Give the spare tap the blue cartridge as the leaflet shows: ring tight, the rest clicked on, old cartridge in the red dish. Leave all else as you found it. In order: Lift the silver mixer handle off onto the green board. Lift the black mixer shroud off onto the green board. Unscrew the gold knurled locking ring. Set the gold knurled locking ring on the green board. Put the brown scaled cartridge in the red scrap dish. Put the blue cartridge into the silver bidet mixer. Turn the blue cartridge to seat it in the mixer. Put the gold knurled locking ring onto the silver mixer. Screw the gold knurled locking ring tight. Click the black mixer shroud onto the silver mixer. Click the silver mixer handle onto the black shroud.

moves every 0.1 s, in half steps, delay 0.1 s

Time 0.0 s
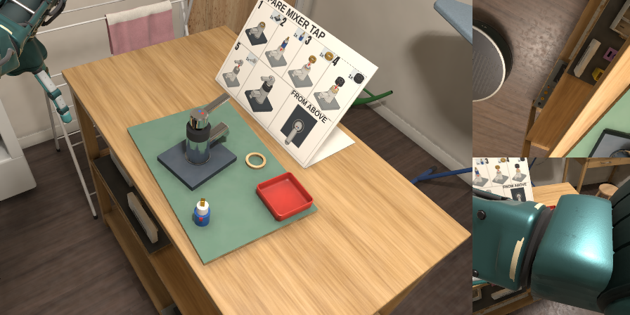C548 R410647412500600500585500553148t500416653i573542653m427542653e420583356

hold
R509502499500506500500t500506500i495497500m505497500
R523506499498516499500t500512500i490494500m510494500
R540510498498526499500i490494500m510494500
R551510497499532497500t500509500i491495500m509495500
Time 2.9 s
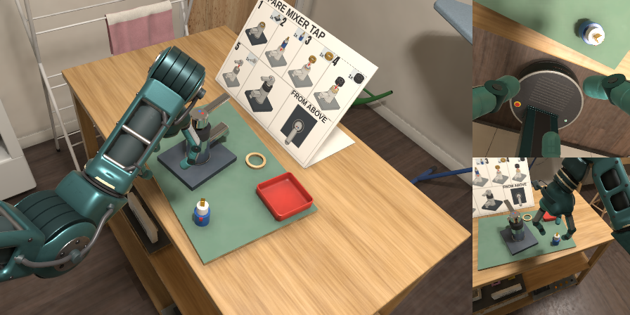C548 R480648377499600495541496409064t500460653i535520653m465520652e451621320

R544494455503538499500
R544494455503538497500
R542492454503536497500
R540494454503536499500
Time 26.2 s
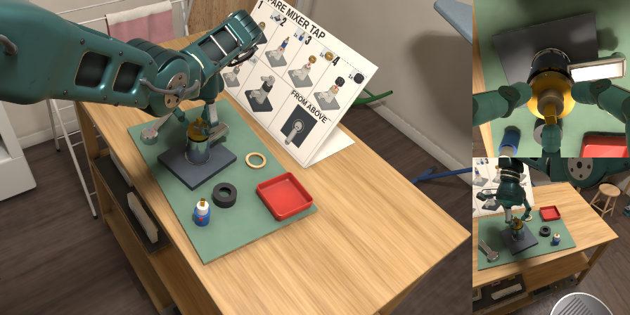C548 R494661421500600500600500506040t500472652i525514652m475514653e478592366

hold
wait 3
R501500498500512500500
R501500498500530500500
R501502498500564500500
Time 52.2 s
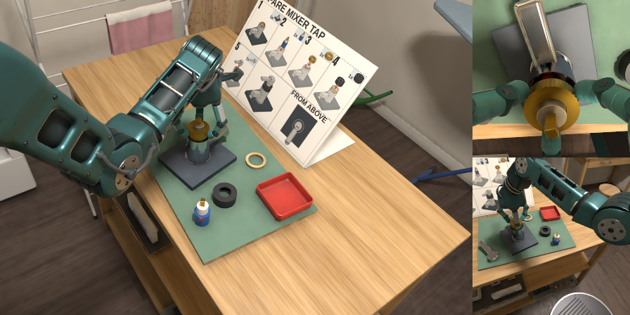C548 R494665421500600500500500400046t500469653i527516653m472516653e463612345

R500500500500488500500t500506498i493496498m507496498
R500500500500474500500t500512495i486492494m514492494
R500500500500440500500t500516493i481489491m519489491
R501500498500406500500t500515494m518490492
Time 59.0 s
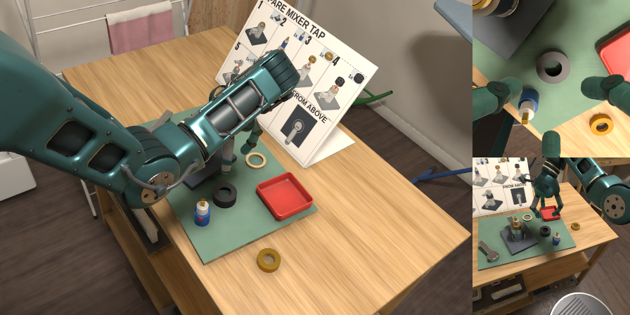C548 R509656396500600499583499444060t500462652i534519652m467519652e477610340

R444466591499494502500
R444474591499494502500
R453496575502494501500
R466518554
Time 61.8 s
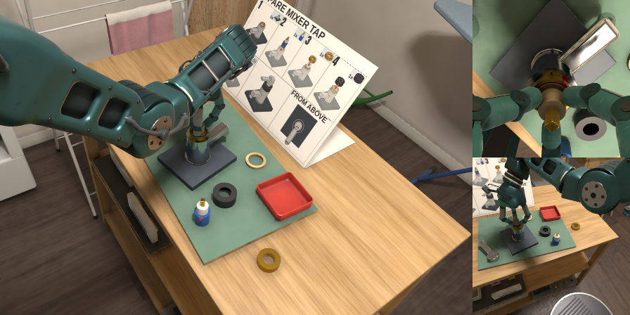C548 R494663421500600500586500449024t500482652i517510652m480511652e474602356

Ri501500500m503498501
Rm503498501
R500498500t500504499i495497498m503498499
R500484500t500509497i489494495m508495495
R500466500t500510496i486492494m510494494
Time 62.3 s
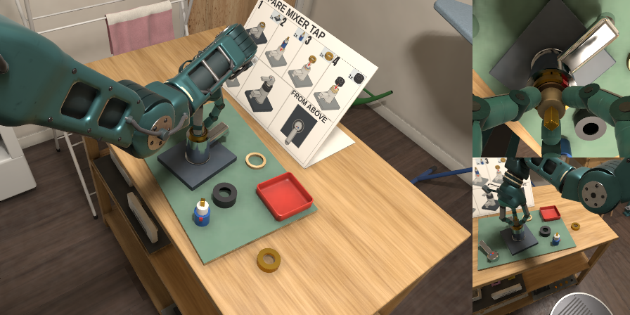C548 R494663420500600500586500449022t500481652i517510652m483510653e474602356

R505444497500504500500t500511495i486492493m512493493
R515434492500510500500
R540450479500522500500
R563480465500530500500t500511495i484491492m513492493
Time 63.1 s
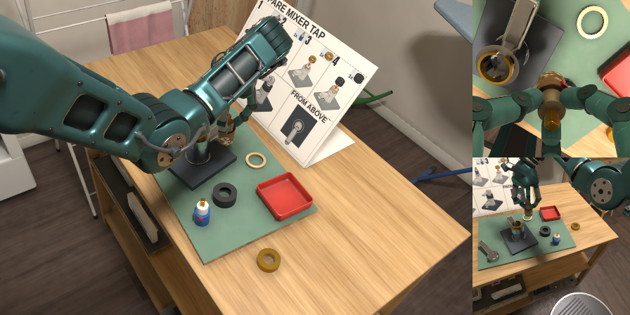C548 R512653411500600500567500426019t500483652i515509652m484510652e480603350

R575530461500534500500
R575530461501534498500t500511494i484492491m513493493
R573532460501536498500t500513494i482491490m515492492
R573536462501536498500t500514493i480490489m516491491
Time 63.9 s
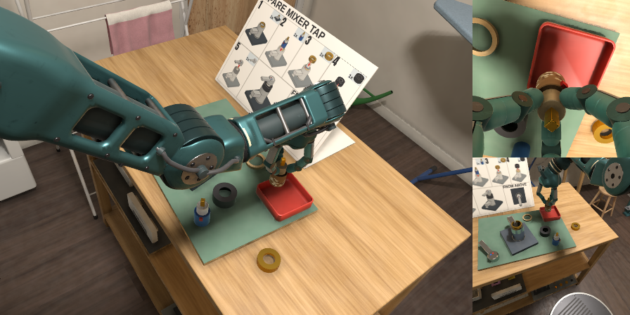C548 R542667395499600500522500403019t500483652i515509652m484509651e491600342

R520518490499512497500i480490489
Ri480490488
Rt500512494i483492490m513492493
Rt500510496i486494493m510494495
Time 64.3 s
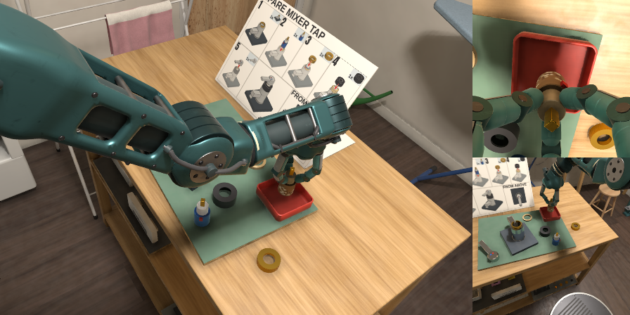C548 R546670393500600500515500401019t500483652i515509652m484509651e494599342

R500502500i485494493
R500520500i485494492
R502538501t500510495i485494492
R500544500i485494492
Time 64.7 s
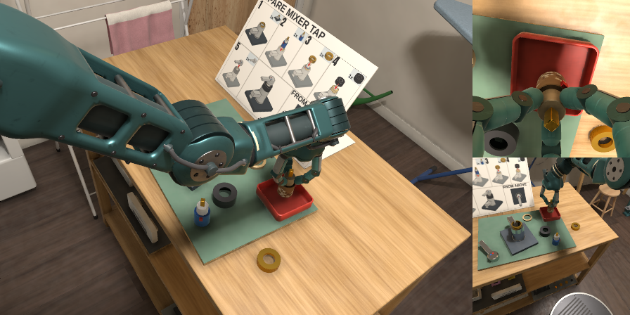C548 R546673393500600500515500401019t500483652i515509652m483510652e495598342

R500536500t500512494i483493491m512493494
R500520500t500513494i481492490m514492493
Rt500514492i479491488m516491491
Rt500513494i481492490m514492493
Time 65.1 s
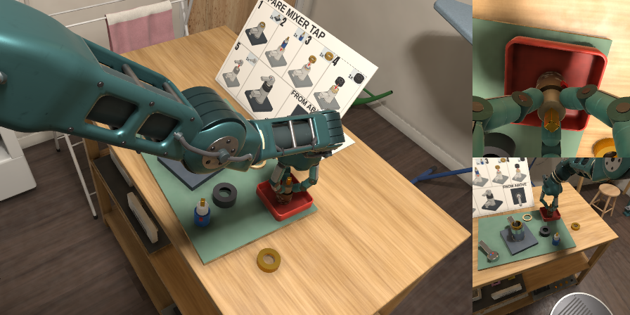C548 R546679393500600500515500401019t500483652i515509652m483510652e498594344

Rt499514493i480491489m516491492
Rt500509496i486495493m510494495
R500502500500502500500t500503499i495498498m503498499
Rt500499500i501500500m499500500
Rt500499500
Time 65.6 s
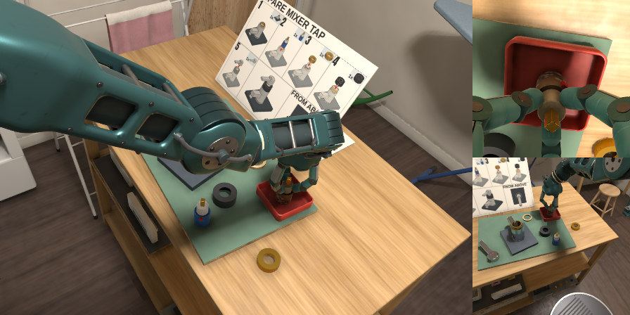C548 R546679393500600500515500401020t500483652i515509652m483510652e498594344

R500500500500498500500t500498500i501501500m499501500
R499480502500504500500t500498500i502501500m498501500
R498458499500512500500t500494500i506503500m495503500
R485444495500518500500t500489500i510506500m490506500
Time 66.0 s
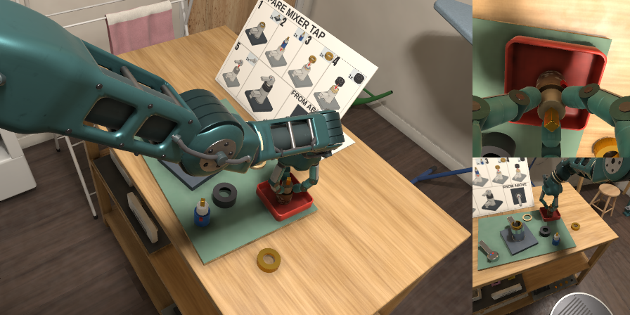C548 R546678393500600500514500401024t500480652i517510652m481511652e496596343

R468440488500522500500t500490500m492505500
R445450481500526500500t500493500m495503500
R423468472500528500500
R408486467499528502500
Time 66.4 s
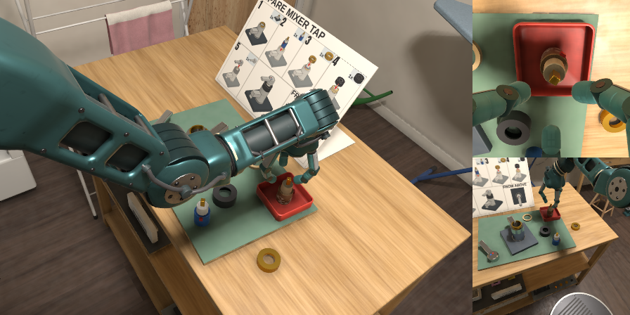C548 R540666391501600500499500400045t500470652i527515652m473516652e485607337

R404494466499528502500
R404498466499528502500
R406502466500528500500
R408508467500528500500
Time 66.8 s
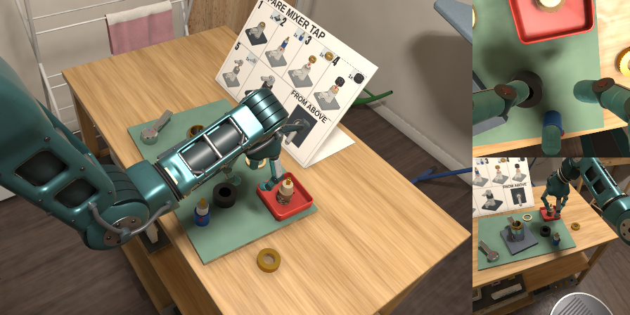C548 R521664384500600501478501402046t500469652i527516652m473516652e466617327

R410514467497528501500
R425520472497524501500
R448528479500520500500
R472524489
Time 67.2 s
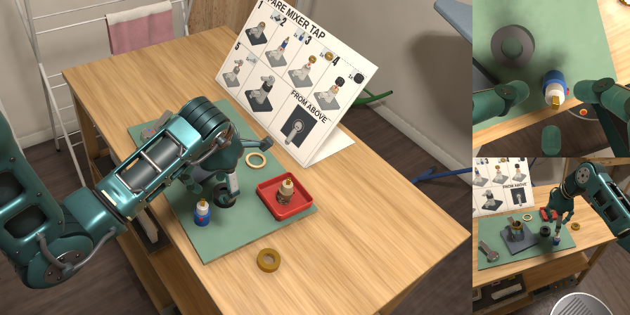C548 R503666378501600500460500408046t500469652i527516652m473516652e450621315

R490512497499504502500
R500502500
hold
R500500500i499499500
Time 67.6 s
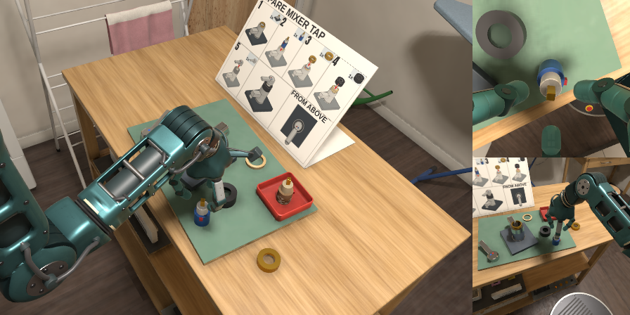C548 R499669376500600500455500411047t500469652i527516652m473516652e447621313

R500516500t500504500i496497500m503498500
R500540500
R503550499500502500500t500504500i496497500m503498500
R503546499t500504500i496497500m503498500
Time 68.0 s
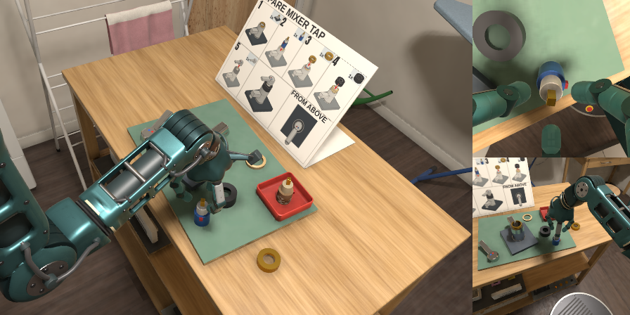C548 R499673376500600500455500411041t500471652i525514653m474515652e447621312

R500530500t500504500i496497500m503498500
Rt500504500i496497500m503498500
R500502500t500504500i495497500m503498500
Rt500504500i496497500m503498500
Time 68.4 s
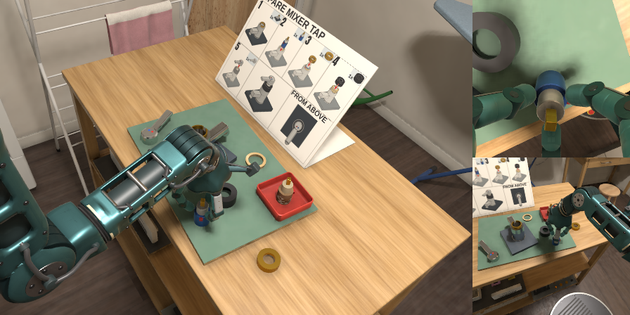C548 R500680376500600500454500411032t500476652i520511653m478513652e446621312

Rt500504501i495497500m503498501
Rt500504501i495497500m503498501
Rt500505500i495497500m504498500
Rt500500499i500500499m505497500
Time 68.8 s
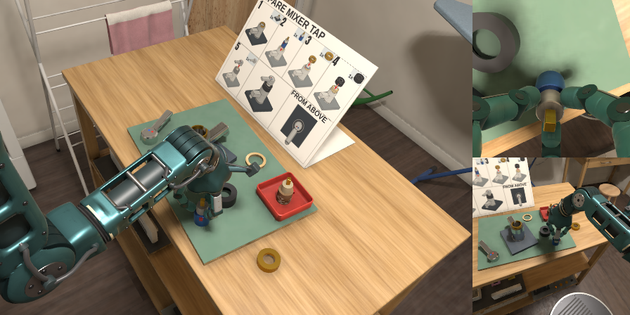C548 R500680376500600500454500411023t500480653i515509653m481511653e447621312

Rt500504498i495497497m504498498
Rt500508496i490494494m509495495
Rt500510496i488493494m510494494
hold
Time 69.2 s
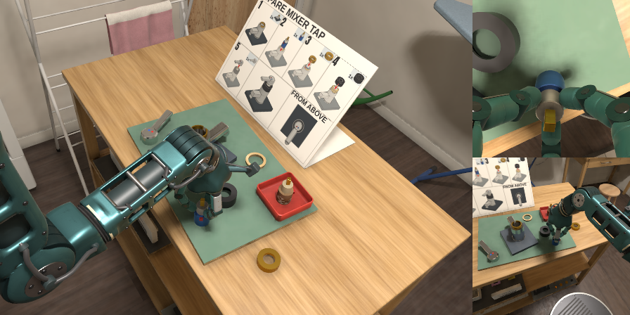C548 R500680376500600500454500411021t500481653i514508652m482510653e447622312

hold
R500490500500492500500i490494495
R499478502500482500500
R500468506500472500500
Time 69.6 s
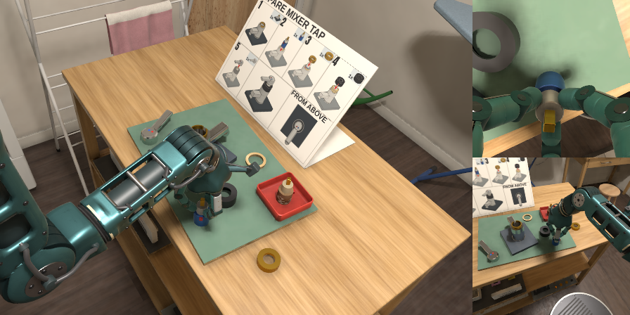C548 R500679376500600500456500410020t500482652i514508652m483510652e447622312

R498464512500466500500
R498464518500464500500
R499464525500464500500
R497466529500462500500
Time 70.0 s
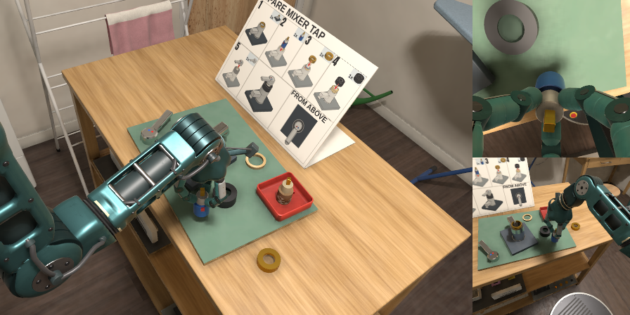C548 R499672378500600500477500403020t500482652i514508652m483510652e449621314

R497468530500462500500
R496470532499462502500
R496472532499462502500
R496472534500464500500
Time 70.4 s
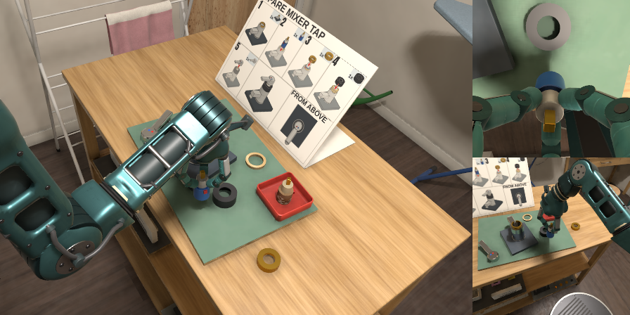C548 R499665385500600500505500400020t500482652i514508652m483510652e454620320

R496472534500464500500
R496474534499462502500
R496476534499462502500
R497476537500464500500
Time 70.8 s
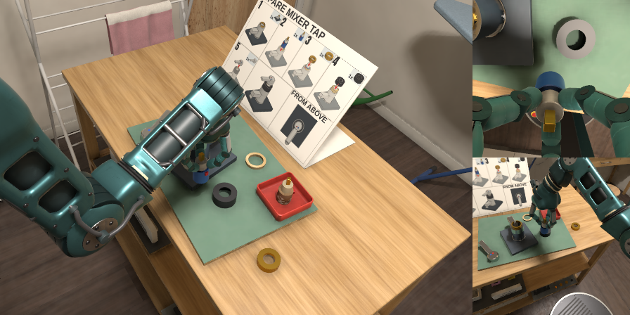C548 R498660392500600500532500405020t500482652i514508652m483510652e460618327

R497476537500464500500
R494478538501462503500
R494478538501462503500
R496478539500462500500
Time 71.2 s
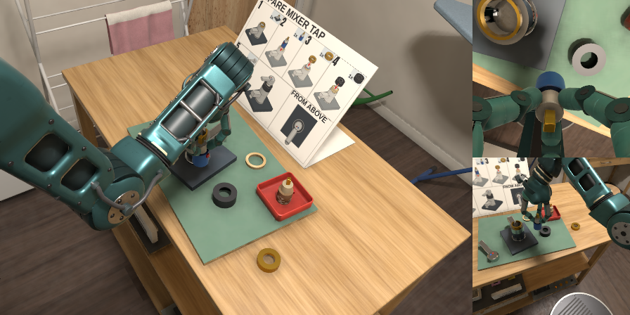C548 R497655399500600500556500417020t500482652i514508652m483510652e466615336

R496480539500464500500
R496482539500464500500
R496484539500464500500
R494486540500462500500
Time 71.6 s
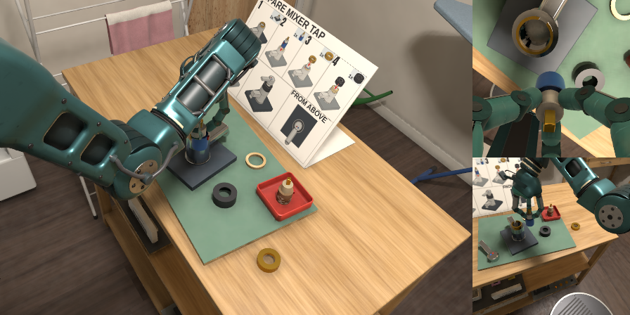C548 R496651407500600500576500435020t500482652i514508652m483510652e471610345

R493488542500462500500
R495494542500462500500
R498502541500464500500
R497514530500466500500i490493495
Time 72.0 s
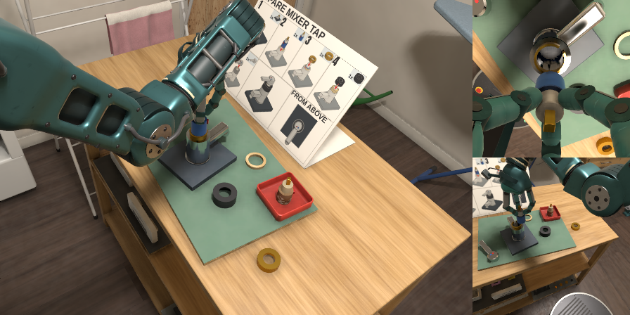C548 R495649416500600500591500458020t500482652i514508652m483510652e475603355

R496520520502470501500t500510496i489492494m511493494
R498516508502480501500i488492494
R501506503t500509496i490493494m510494495
R500502500i490493495
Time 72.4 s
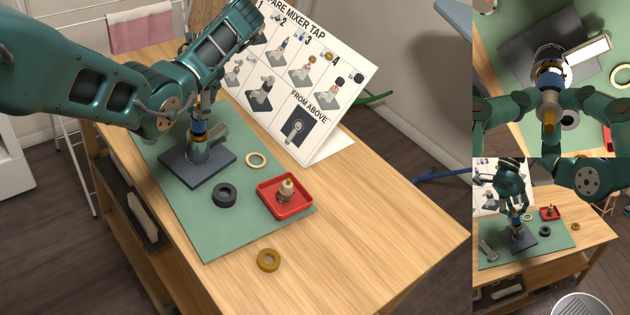C548 R494652421500600500598500478019t500482652i514508652m483510652e476598361

R500500500i491493495
Ri491493495
R500500500500496500500i490493495
R499504502500492500500t500509497i490493495
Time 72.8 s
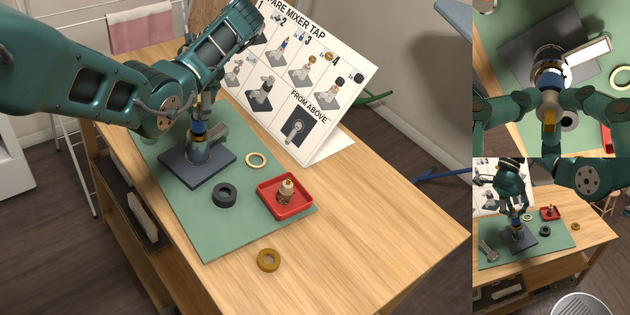C548 R494652421500600501598500479019t500482652i514508652m483510652e476597361

R501510503498492499500i490493495
R502518501i490493495
R500516500t500509496i490492495
Ri490492495
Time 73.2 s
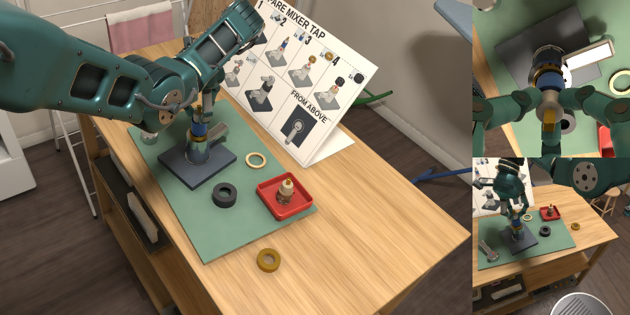C548 R494655421500600500599500483020t500482653i514508653m483510652e477596362

Ri490492495
Ri490492494
Ri490492494
R501508498i490492494
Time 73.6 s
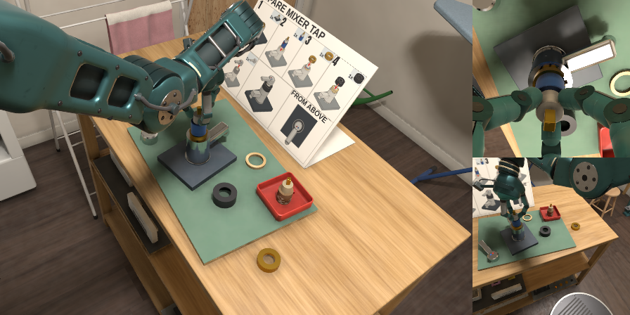C548 R494656421500600500599500483019t500482653i514508653m483510652e477596362

R503522499i491492494
R503528499i491492494
R500524500i490492494
R500516500i491492495m509494496
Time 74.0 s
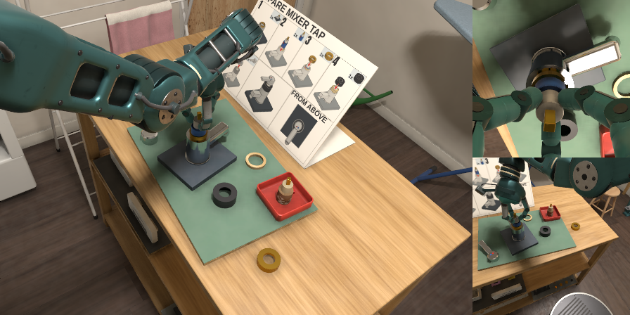C548 R495660421500600500599500483019t500482653i514508652m483510652e477596362

Ri491492495
Ri491492495
Ri491492495
Rt500508497i492493496m509495496
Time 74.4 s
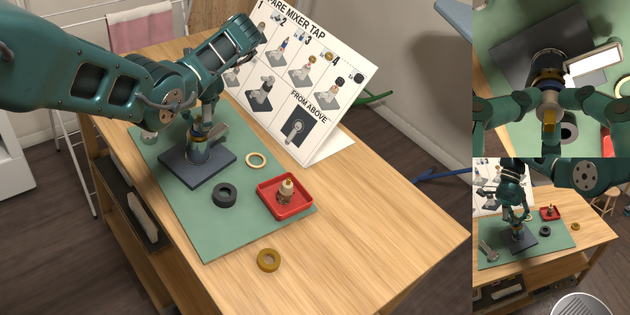C548 R495661421500600500599500483020t500482653i514508653m482510652e477596362

Rt500504498i496497498m504498498
Rt500499500i501500500m499500500
Rt500499500
Rt500498500i502501500m499501500
Rt500498500i502501500m498501500
Rt500496500i504502500m496502500
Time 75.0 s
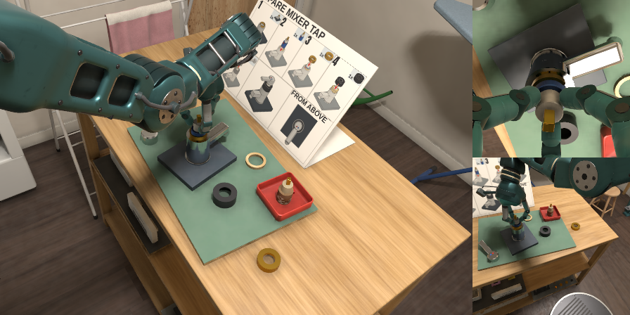C548 R495661421500600500599500483023t500480653i515509653m481511653e477596362

Rt500495500i507504500m495503500
Rm497502500
Ri504502500m499500500
hold
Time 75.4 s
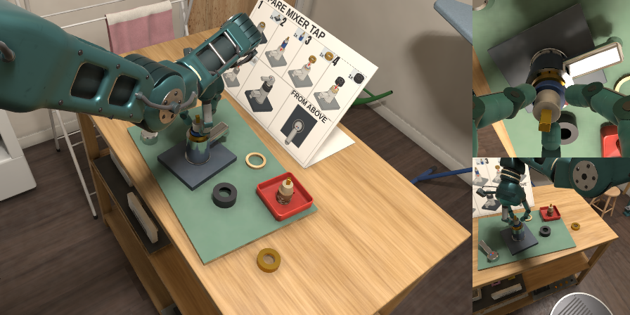C548 R495661421500600500599500483034t500475653i521512653m477513653e477596362

R500500500500510500500
R498500499500526500500
R499500497500558500500
R501500496500588500500
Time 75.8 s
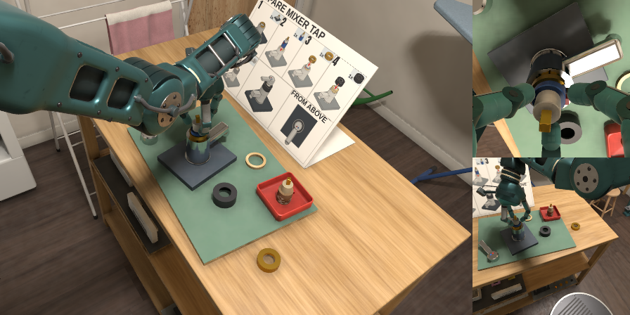C548 R494661421500600500597500475035t500474653i522513653m477513653e477597361

R499500497502576501500
R498498499502538501500
hold
R500502500
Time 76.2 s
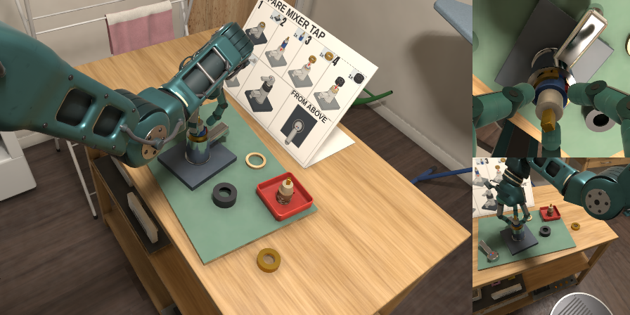C548 R494661421500600500575500434035t500474653i522513653m477513653e472605353

Rt500503500i498499500m501499500
Rt500507500i495497500m505497500
hold
Rt500507500i495497500m505497500
